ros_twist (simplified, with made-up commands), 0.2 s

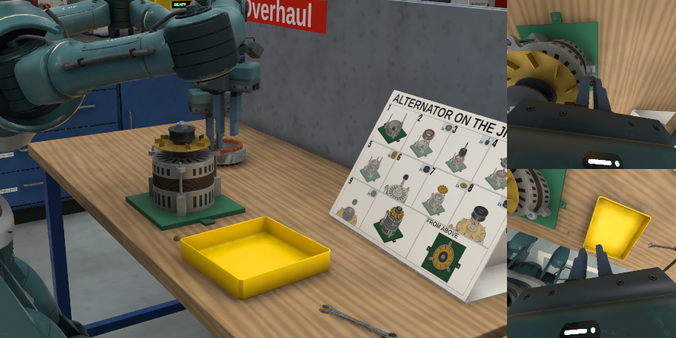R 389 -211 237, -1 0 -100, 65 -76 0, 18. L 470 30 137, 0 0 -100, 98 -18 0, 9. Base. Camera -105 -1289 547, 43 85 -31, 89 -45 1

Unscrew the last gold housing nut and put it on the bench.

right_twist: {linear: {x: 0.000, y: 0.000, z: 0.000}, angular: {x: 0.00, y: 0.00, z: 0.00}}
right_gripper: {position: 0.018}
left_twist: {linear: {x: 0.000, y: 0.000, z: 0.000}, angular: {x: -0.02, y: 0.01, z: 2.03}}
left_gripper: {position: 0.000}
cmd_vel: {linear: {x: 0.000, y: 0.000}, angular: {z: 0.00}}
